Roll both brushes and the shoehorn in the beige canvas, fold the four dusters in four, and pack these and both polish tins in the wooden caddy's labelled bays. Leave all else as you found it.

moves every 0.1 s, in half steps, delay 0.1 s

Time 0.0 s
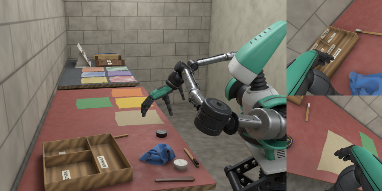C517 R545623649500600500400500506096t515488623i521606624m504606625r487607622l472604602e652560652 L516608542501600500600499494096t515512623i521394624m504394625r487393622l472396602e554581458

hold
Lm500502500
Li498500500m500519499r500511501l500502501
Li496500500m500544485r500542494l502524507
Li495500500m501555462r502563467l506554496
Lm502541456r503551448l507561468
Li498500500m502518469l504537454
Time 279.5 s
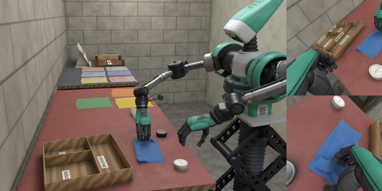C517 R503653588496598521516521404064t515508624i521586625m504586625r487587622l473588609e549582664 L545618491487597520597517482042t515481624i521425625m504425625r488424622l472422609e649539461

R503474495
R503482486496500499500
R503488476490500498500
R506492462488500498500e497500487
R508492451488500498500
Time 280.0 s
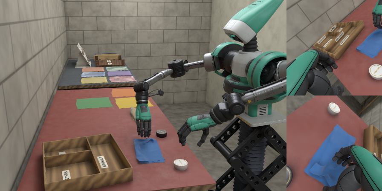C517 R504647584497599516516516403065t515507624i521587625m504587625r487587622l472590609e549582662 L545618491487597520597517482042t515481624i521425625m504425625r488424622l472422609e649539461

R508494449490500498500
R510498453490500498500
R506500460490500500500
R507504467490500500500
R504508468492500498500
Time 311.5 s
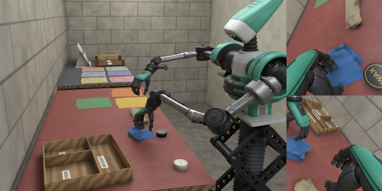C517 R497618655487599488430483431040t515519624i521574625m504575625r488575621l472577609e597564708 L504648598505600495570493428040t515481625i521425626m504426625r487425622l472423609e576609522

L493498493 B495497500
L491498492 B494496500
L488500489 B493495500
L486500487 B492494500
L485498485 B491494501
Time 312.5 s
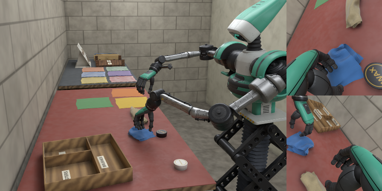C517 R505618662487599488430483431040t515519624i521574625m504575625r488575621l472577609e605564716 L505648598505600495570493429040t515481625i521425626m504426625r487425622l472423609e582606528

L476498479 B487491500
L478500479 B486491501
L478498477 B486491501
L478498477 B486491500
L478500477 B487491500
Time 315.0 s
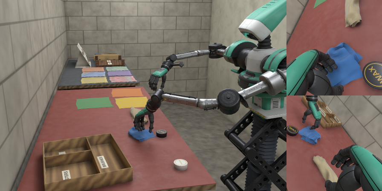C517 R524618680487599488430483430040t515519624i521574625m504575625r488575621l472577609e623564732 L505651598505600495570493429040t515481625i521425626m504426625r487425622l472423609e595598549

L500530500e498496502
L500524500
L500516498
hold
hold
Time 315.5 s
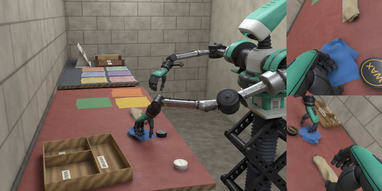C517 R523618679487599488430483430040t515519624i521574625m504575625r488575621l472577609e623564732 L505658598505600495570493429040t515481625i521425626m504426625r487426622l472423609e594597550

hold
L500500500
Li500501500
L500502500
L500504500
L502504500
hold
L500504498
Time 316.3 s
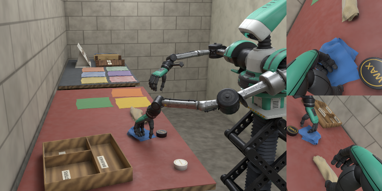C517 R524618680487599488430483430040t515519624i521574625m504575625r488575621l472577609e623564732 L505658598505600495570493429040t515481625i521426626m504426625r487425622l472423609e595598550

Li500500499r500499499
hold
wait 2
Lr500500501
L501504494i500500501m500500501
L503504486500498500500
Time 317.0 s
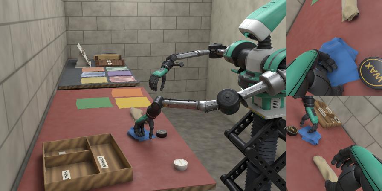C517 R524618680487598488430483430040t515519624i521574625m504575625r488575621l472577609e623564732 L505659598505600495570493429040t515481625i521426625m504426625r487425622l472423609e595598550

L503502474500494500500i500500501
L503504464498492500500
L504504458498490498500r500501500
L506504452500488498500
L508502451500488498500
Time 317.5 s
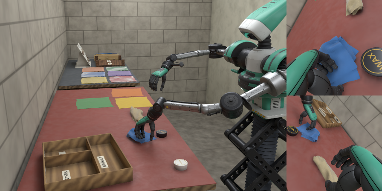C517 R524618680487598488430483430040t515519624i521574625m504575625r488575621l472577609e623564732 L505658589505600496575494434040t515481625i521426626m504426626r488425622l472423609e597601542

L508502451498488498500
L509502455498488500500
L510502459498488500500
L514502460500482498500
L516502462500478498500m500500499
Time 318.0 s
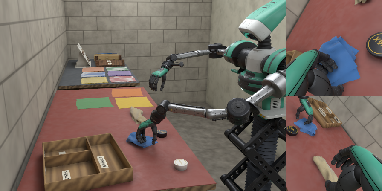C517 R524618680487598488430483430040t515519624i521574625m504575625r488575621l472577609e623564732 L508658578506600496583493444040t515481625i521426626m504426626r488426622l472423609e602604532

L522502462498476500500i500500499
L526504462498476500500
L530502463500476500500
L534502464500474498500
L539502469500474498500m500500501
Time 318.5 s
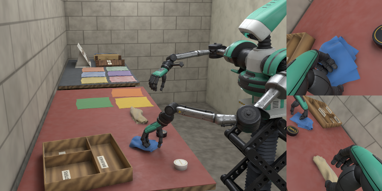C517 R524618680487598488430483430040t515519624i521574625m504575625r488575621l472577609e623564732 L515659568506600498593493464040t515481625i521425625m504426625r488426622l472423609e610609523

L540500473500476500500
L541500480500474500500i499500501
L542502486500474498500
L544502493498476498500
L549502498498478498500i500501500
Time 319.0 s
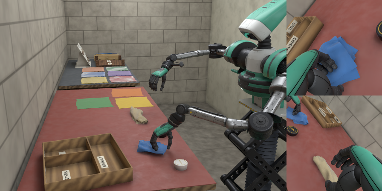C517 R524618680487598488430483430040t515519624i521574625m504575625r488575621l472577609e623564732 L526659564506600499599494487041t515481625i520425626m504425626r488426622l472423609e620613516

L555502501500478498500m500501500
L558502504500478498500
L560502504500478500500i501501500
L558502506500480500500
L552500505500480498500
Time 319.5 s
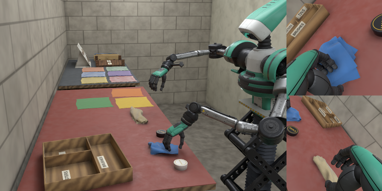C517 R524618680487599488430483430040t515519624i521574625m504575625r488575621l472577609e622564732 L541659564506600501600494507040t515481625i521426626m504426626r488426622l472423609e630617512

L548500506500482498500i500501499m500501499
L542502506498488498500
L536502505
L534502505500498498500m500499500
L534502505
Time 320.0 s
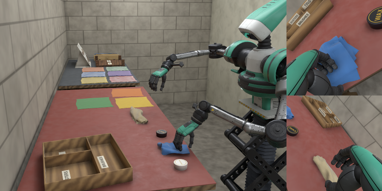C517 R524618680487599488430483430040t515519624i521574625m504575625r488575621l472577609e623564732 L552659566507600501598493517039t515481625i521426625m504426625r488426622l472423609e636619511

L531502506500498500500
L529502506i500500501
L527502506m500500501
L525502505
L524504505
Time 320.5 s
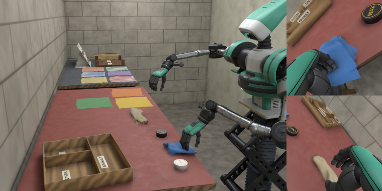C517 R524618680487599488430483430040t515519624i521574625m504575625r488575621l472577609e623564732 L560659567506600501598494518040t515481625i521425626m504425626r488426622l472423609e641620509

L520504504500498498500i499500500
L514504503
L508504502
Li500501500
hold
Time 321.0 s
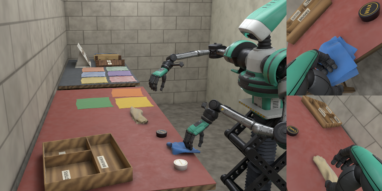C517 R524618680487599488430483430040t515519624i521574625m504575625r488575621l472577609e623564732 L563659568506600501598494519040t515481625i521425626m504425626r488426622l472423609e643620509

L502502500
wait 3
L501502504498500502500t500502500i500499500m500498500r500497500l500497500
L504502509496498507500t500505500i500496499m500494499r500494500l500495500
L505500513497496514500i500495499m500494499r500495500
L507498518496494520500i501495500m500495500
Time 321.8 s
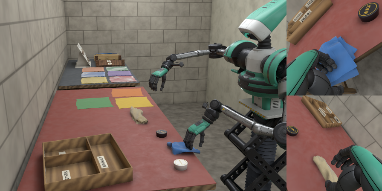C517 R524618679487599488430483430040t515519624i521574625m504575625r488575621l472577609e623564732 L563659569501600500598499521048t515484625i521422625m504421625r487421622l472419609e644621510

L506498520496494522500i500498500m500499500
L506500520494494521500
L506504520493494523500i500501500m500501500
L505506524493492525500
L505510526493492525500
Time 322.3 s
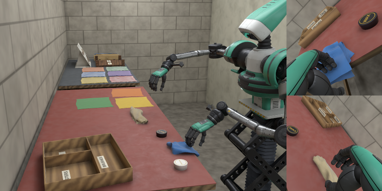C517 R524618680487599488430483430040t515519624i521574625m504575625r488575621l472577609e623564733 L564659574479598493594522527050t515486625i521420625m504420625r487420622l472419609e648625514

L503512525490492527500
L504512521490492527500
L505512517493492525500e504512521
L502512511494492521500e501508516
L500512508492494517500
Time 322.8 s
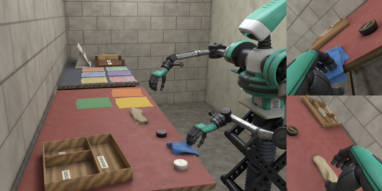C517 R524618680487599488430483430040t515519624i521574625m504575625r488575621l472577609e623564733 L564662579458589484584545531050t515486625i521421625m504420625r487420622l472419609e650629520

L501512506493494515500
L501510504495494515500
L501508504495496513500
L502506502496498509500
hold
